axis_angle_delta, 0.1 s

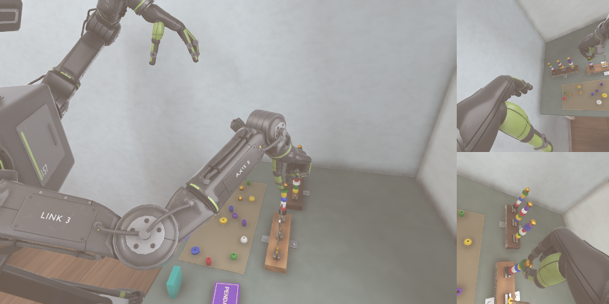R 661 -110 146, 1 0 -100, 87 50 1, 6, tips 15 32 124, 15 60 127, 7 44 77, -10 40 69, -21 39 62. L 425 141 438, 0 0 -100, -100 0 0, 96, tips 15 12 123, 21 -106 124, 4 -106 125, -13 -107 122, -28 -104 102. Base. Camera 393 -632 544, 19 86 -47, 97 -24 -4

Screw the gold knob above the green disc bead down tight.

right position: 0.0 0.0 0.0; gripper: 1.2; thumb: 0.0 -0.4 0.0; index: 0.2 0.3 0.0; middle: 0.0 0.0 -0.1; ring: 0.0 0.0 0.0; little: 0.0 0.0 0.0
left position: 0.0 0.0 0.0; rotation: -0.99 0.11 0.06 0.1
base: 0.0 0.0 0.0
